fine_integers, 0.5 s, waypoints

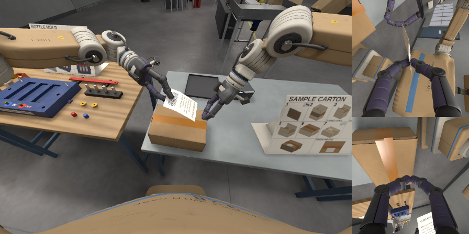R 382 -113 232, -16 46 -88, -95 16 26, 0, tips 0 -7 145, 0 6 146. L 368 21 343, -57 -73 -37, -20 -32 93, 0, tips 0 6 145, 0 -6 145. Base. Head 0 52. Camera 98 0 590, 61 0 -79, 0 -100 0
38208,-11273,23203,-17993,22643,7004,0,0,-740,14543,0,619,14634,36785,2108,34344,18878,-6051,-4532,0,0,634,14529,0,-561,14530,0,0,0,-12,9079

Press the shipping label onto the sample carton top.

38602,-10519,18807,-17776,22777,7009,0,0,-431,14409,0,294,14525,41159,1589,21958,19456,-5685,-5317,3,0,-302,14088,0,721,13901,8,-14,0,-41,9091
